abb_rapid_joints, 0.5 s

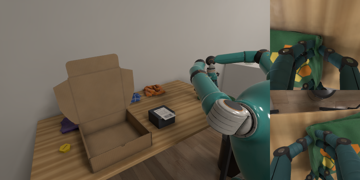R joints 123 81 -90 96 109 -88 -139, 521 -298 835, -14 1 -99, -99 3 14, 3, tips 0 -13 145, 12 6 147, -12 7 147. L joints 135 0 -89 29 -65 94 54, 519 -179 832, -14 1 -99, 99 -4 -14, 4, tips 0 15 144, 12 -6 146, -12 -6 147. Torso joints 324. Base. Camera -165 726 1362, 82 -42 -39, -49 -87 -9
T_ROB_R: MoveAbsJ [123.4,81.0,-90.3,95.7,108.6,-88.3,-138.7], vmax, fine, tool0;
T_ROB_R: g_MoveTo 2.9;
T_ROB_R: Set_thumb [0.0,-13.1,144.7];
T_ROB_R: Set_index [11.5,6.4,146.7];
T_ROB_R: Set_middle [-11.5,7.2,146.6];
T_ROB_L: MoveAbsJ [135.1,-0.1,-88.8,28.5,-65.4,93.6,54.4], vmax, fine, tool0;
T_ROB_L: g_MoveTo 3.7;
T_ROB_L: Set_thumb [0.0,14.8,144.4];
T_ROB_L: Set_index [11.5,-6.2,146.1];
T_ROB_L: Set_middle [-11.5,-5.7,146.7];
Set_torso [323.6];
Set_base [0.0,0.0,0.0];

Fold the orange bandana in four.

T_ROB_R: MoveAbsJ [123.2,81.2,-89.9,95.9,106.7,-86.5,-138.6], vmax, fine, tool0;
T_ROB_R: g_MoveTo 63.3;
T_ROB_R: Set_thumb [0.0,-40.6,145.2];
T_ROB_R: Set_index [11.5,40.0,146.2];
T_ROB_R: Set_middle [-11.5,39.9,146.0];
T_ROB_L: MoveAbsJ [135.4,0.3,-89.4,29.3,-66.6,91.6,54.5], vmax, fine, tool0;
T_ROB_L: g_MoveTo 63.3;
T_ROB_L: Set_thumb [0.0,40.5,145.4];
T_ROB_L: Set_index [11.5,-39.5,146.6];
T_ROB_L: Set_middle [-11.5,-39.6,146.5];
Set_base [0.1,0.0,0.0];
